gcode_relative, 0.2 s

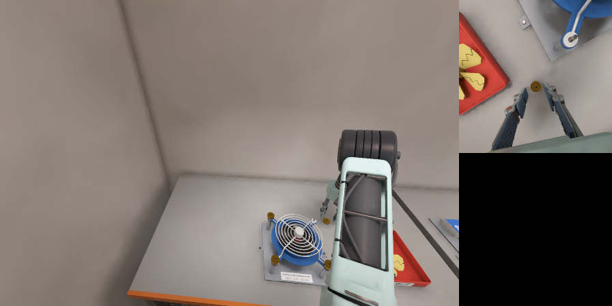R 572 -245 854, 0 0 -100, 24 97 0, 42. Base. Camera 7 144 1574, 81 9 -59, 11 -99 0

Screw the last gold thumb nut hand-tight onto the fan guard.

G91 G1 X-0.1 Y0.0 Z-10.2
